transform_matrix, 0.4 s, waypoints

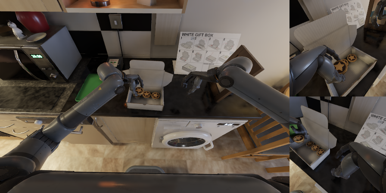R 509 -217 164, -18 39 -91, 98 19 -11, 36, tips 17 21 124, 26 73 124, 6 73 125, -13 41 66. L 532 43 123, -12 -31 -94, -94 34 0, 31, tips 17 -11 124, 26 -74 125, 6 -44 69, -13 -41 62. Base. Head 1 52. Camera 125 1 589, 61 1 -79, 1 -100 0
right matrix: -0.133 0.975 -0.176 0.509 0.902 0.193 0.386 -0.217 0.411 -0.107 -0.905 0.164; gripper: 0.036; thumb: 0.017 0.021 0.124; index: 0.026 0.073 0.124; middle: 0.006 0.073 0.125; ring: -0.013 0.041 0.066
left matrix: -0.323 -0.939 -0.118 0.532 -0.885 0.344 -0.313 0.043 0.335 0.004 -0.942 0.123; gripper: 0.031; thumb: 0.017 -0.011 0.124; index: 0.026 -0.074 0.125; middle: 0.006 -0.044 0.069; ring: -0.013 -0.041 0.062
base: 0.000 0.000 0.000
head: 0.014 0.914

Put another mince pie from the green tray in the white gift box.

right matrix: -0.133 0.975 -0.176 0.510 0.902 0.193 0.387 -0.218 0.411 -0.107 -0.905 0.164; thumb: 0.016 0.021 0.123
left matrix: -0.557 -0.805 -0.204 0.522 -0.756 0.593 -0.276 -0.052 0.343 0.001 -0.939 0.108; gripper: 0.016; thumb: 0.017 -0.015 0.124; index: 0.026 -0.071 0.124; middle: 0.006 -0.044 0.070; ring: -0.013 -0.041 0.061
